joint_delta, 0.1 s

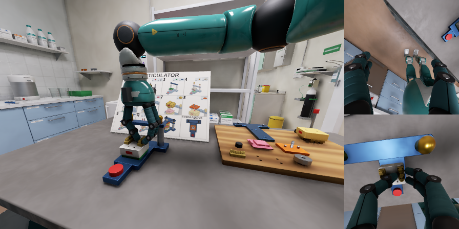R joints 96 43 -75 89 -88 89 20, 492 -82 70, -3 -4 -100, -68 -73 5, 15, tips 0 -17 146, 12 14 147, -12 15 147. L joints 104 78 -66 115 -69 98 -27, 398 227 232, 0 0 -100, 0 -100 0, 126, tips 0 75 145, 12 -74 147, -12 -74 147. Torso joints 467. Base. Head -24 14. Camera 193 -38 206, 88 -39 -25, -41 -91 0

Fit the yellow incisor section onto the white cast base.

R511510508507512513500506t500498500i500504500m500503500 B500500500
